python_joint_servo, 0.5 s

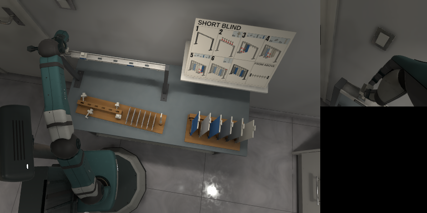R joints -97 28 50 62 23, -44 654 409, -25 7 -97, 20 98 2, 3, tips 15 34 124, 16 58 126, 7 45 64. Torso joints 474. Base. Camera 375 97 1316, 2 27 -96, 100 -3 1
arm.servo_j([-1.688, 0.482, 0.871, 1.081, 0.405])
arm.gripper.move(0.003)
arm.move_thumb(0.015, 0.034, 0.124)
arm.move_index(0.016, 0.058, 0.126)
arm.move_middle(0.007, 0.045, 0.064)
torso.move(0.474)
base.move(0.000, 0.000, 0.000)

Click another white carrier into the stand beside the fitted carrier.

arm.servo_j([-1.688, 0.474, 0.896, 1.062, 0.406])
arm.gripper.move(0.000)
arm.move_thumb(0.016, 0.041, 0.122)
arm.move_index(0.017, 0.049, 0.124)
